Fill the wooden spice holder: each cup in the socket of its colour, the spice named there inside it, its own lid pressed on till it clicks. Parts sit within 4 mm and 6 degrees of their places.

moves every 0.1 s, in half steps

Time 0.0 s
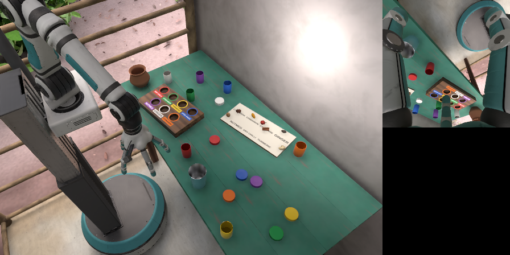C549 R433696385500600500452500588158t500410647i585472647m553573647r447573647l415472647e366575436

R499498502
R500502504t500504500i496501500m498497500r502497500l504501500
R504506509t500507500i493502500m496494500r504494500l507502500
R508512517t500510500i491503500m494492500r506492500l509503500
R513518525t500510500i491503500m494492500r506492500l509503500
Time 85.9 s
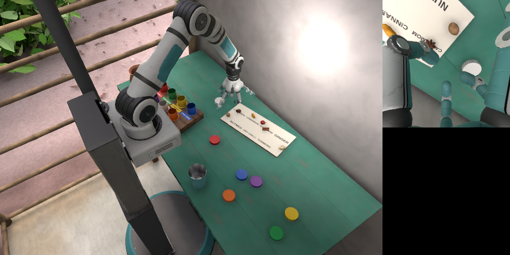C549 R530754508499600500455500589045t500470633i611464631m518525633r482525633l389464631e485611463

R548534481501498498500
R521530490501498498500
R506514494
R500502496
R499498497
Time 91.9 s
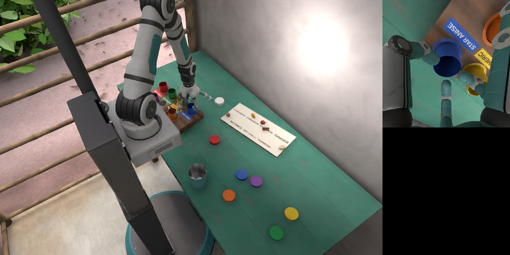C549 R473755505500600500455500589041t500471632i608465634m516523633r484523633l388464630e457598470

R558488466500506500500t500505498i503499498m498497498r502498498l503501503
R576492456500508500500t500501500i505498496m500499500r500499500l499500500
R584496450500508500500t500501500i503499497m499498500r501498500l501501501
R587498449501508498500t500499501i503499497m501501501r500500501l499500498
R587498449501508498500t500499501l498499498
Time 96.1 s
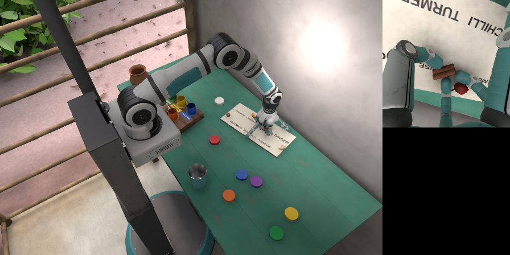C549 R568775471500600500487500599026t500479633i612464630m512517633r487517633l388464630e509633445

R498498499t500504500m497496500r503496500
Rt500505500m497496500r503496500
Rt500505500m497496500r503496500
Rt500505500m497496500r503496500
Rt500503500m497496500r503496500
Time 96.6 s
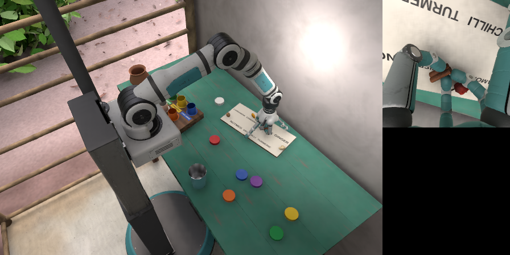C549 R568775471500600500487500599013t500486633i612463630m508512633r491512633l389464631e509633445

Rt500502498m499498498r501498498
Rt500504496i498501502m498497496r501497496l501500500
Rt500506495i495502505m497496495r502496495l504501504
Ri492503507l506502505
R499494497i492502506r502496497l506502505
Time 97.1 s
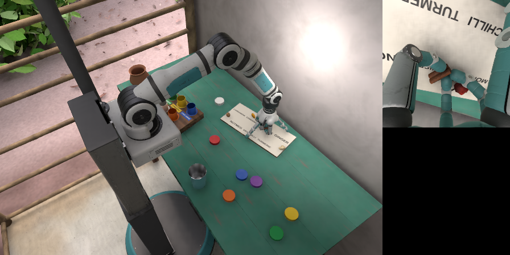C549 R568775471500600500487500599012t500486633i608465634m508511633r492512632l394465635e509633445

R497476498t500505496i493502505l505502504
R493454500i494502504l505502504
R482428503i494502504m498496496l503501502
R466412505i493502504
R443416511
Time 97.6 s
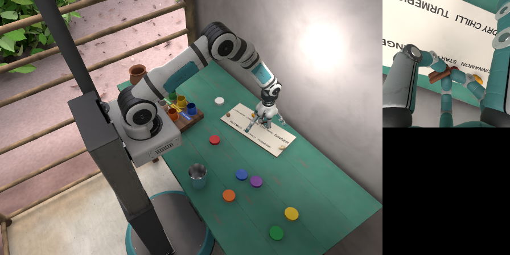C549 R565763471500600500487500599012t500486633i598468640m508511632r492512632l400468640e504620444

R423432517i495502503
R406454521i495502503
R399476521500500500500
R394490520
R393496522
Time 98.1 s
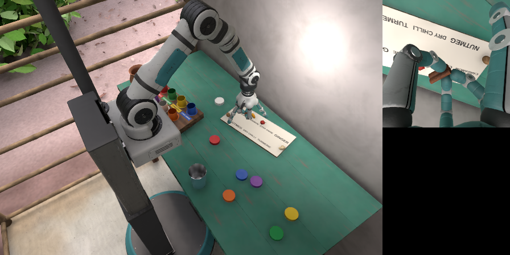C549 R542750477501600500487500599012t500486633i591471645m508511632r492512632l403468642e489603447

R393500522
R393500522
R393498522
R393498522
R394498520
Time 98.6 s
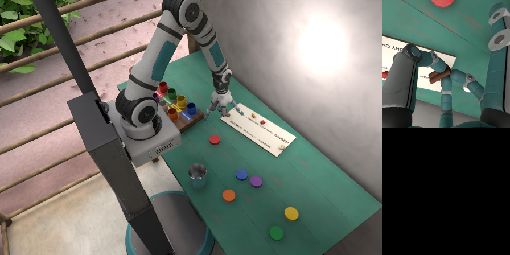C549 R509750484501600500487500599012t500486633i591471645m508511632r492512632l403468642e476595453

R394498520
R393500522
R393498522
R394498520
R394498520m498495497r501495497l497499498
